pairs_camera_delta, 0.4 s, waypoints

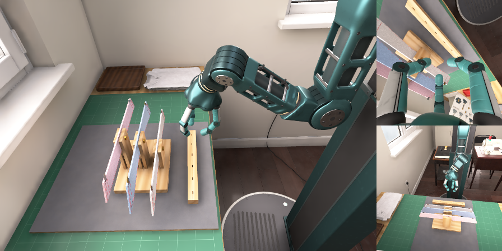R 17 7 655, -20 76 62, 28 65 -70, 40, tips 0 -28 153, 24 14 152, -24 14 153. Base. Camera 649, -4 -74 -68

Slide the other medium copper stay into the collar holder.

position x=+15 y=-14 z=+9 rotation rx=+2.8 ry=+0.2 rz=+2.1 grip=+1 thumb thumb_x=+0 thumb_y=+0 thumb_z=+0 index index_x=+1 index_y=+0 index_z=+0 middle middle_x=+0 middle_y=+1 middle_z=+0 | base forward=+0 left=+0 turn_left=+0.0
